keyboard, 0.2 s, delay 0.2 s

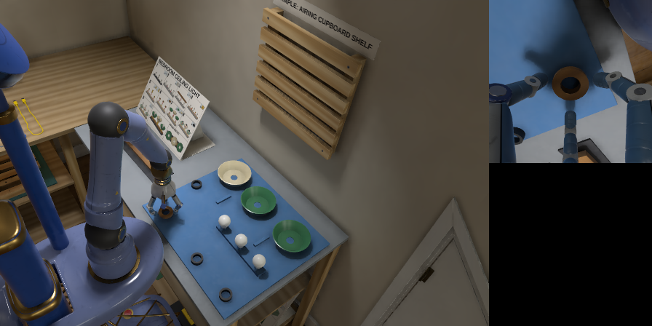R -201 1149 905, 0 100 -1, -93 0 36, 66, tips 0 -41 147, 36 20 147, -36 20 147. Base. Camera 1200, 6 70 71, 100 -8 0

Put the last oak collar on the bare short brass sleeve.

> f4 s1 x14 thumb 0 3 0 index -3 -3 0 middle 2 -2 0
